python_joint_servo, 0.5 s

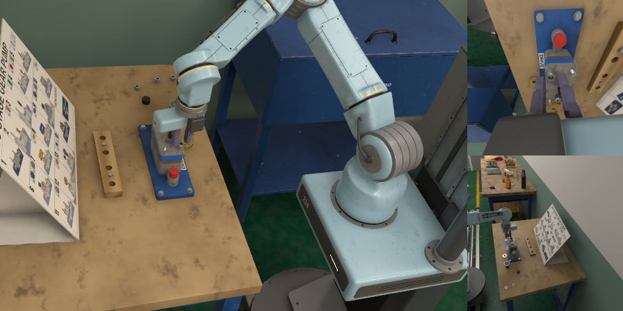R joints -108 -59 -99 115 -89 84 -89, 478 -170 114, 0 -1 -100, 98 19 0, 19. Torso joints 524. Camera 821 788 1071, -32 -65 -69, -94 28 17
arm.servo_j([-1.886, -1.034, -1.723, 2.003, -1.554, 1.464, -1.549])
arm.gripper.move(0.019)
torso.move(0.524)

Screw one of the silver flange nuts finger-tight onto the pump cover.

arm.servo_j([-1.889, -1.047, -1.733, 1.983, -1.561, 1.471, -2.283])
torso.move(0.525)
